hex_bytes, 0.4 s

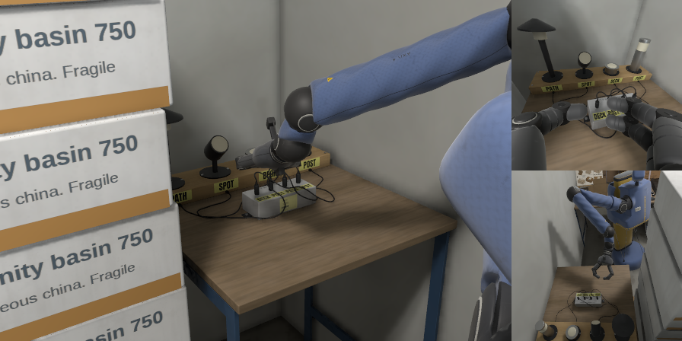R 10 485 1289, -23 47 85, 97 -1 26, 28, tips 0 -26 159, 15 24 160, -15 24 160. Base. Camera 671, -1 37 93, 100 2 0

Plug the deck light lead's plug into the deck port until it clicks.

86D80E76E8507527CBD15800800800800800800800800800800800800
